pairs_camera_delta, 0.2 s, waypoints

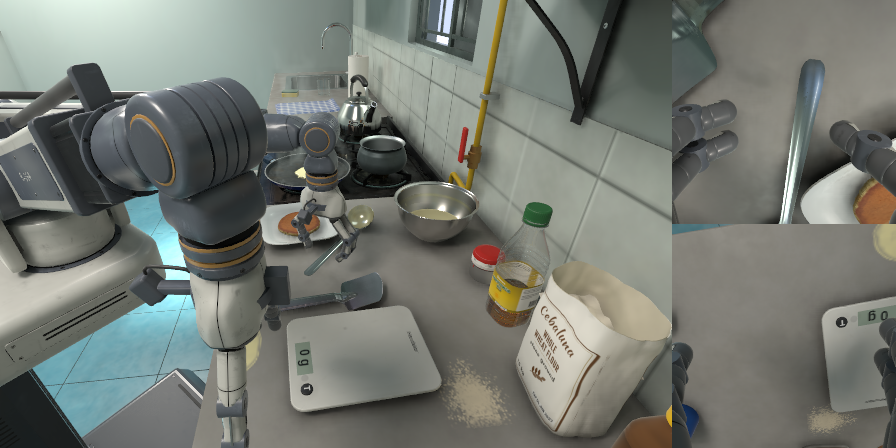R -82 151 363, 2 85 53, -2 -53 85, 126, tips 0 -75 146, 12 74 147, -12 74 147. L -23 53 759, 2 85 52, -88 -23 41, 62, tips 0 40 139, 12 -39 140, -12 -39 140. Camera 1401, -2 -85 -52

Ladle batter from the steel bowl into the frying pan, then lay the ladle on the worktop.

R: position x=+0 y=+0 z=+0 rotation rx=-0.5 ry=-0.5 rz=-0.2 | L: position x=-1 y=-47 z=-29 rotation rx=-0.1 ry=+0.3 rz=-0.4 grip=+1 thumb thumb_x=+0 thumb_y=+0 thumb_z=+0 index index_x=+0 index_y=+0 index_z=+0 middle middle_x=+0 middle_y=+0 middle_z=+0
